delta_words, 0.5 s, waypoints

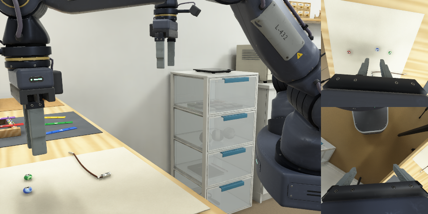R 16 44 907, 0 100 0, -27 0 -96, 110. L -199 147 465, 1 100 0, -53 0 85, 32. Camera 230, 0 19 98, 100 1 0

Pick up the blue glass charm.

R right 1 L left 22 down 32 near 2 ccw 7 tipleft 1
